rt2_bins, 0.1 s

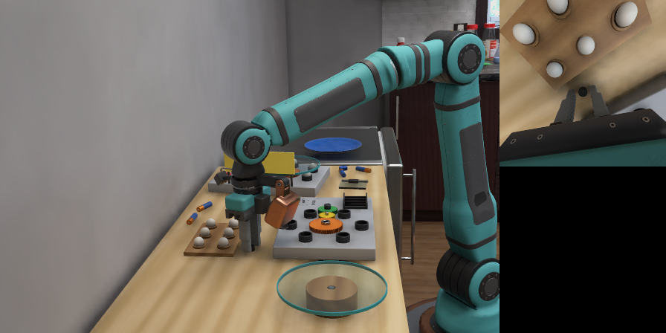R 531 420 878, 0 0 -100, -25 -97 0, 28. Camera 142 1534 1392, 31 -91 -28, -95 -31 -6

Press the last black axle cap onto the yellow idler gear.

0 128 128 128 128 128 128 255
